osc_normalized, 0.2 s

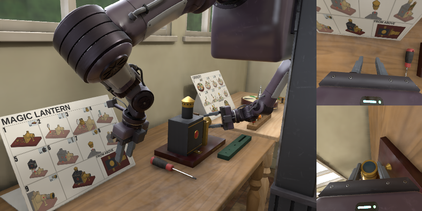R 354 -392 899, 82 53 -22, -26 0 -97, 47. L 350 197 934, 31 -2 -95, 0 -100 3, 37. Base. Camera -179 750 1292, 57 -78 -25, -81 -59 2

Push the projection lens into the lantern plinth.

[0.000, 0.000, 0.000, 0.000, 0.000, 0.000, -0.12, 0.000, 0.000, 0.000, 0.000, 0.000, 0.000, 0.34, 0.000, 0.000, 0.000]
